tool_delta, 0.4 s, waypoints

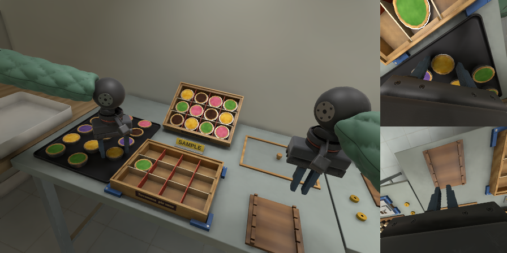R 304 371 364, 0 100 0, -95 0 32, 14. L -197 481 567, 1 100 0, -90 1 -44, 64. Camera 513, 6 53 84, 99 -11 0

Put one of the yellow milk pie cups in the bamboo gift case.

R500500500 L501499501500500500497
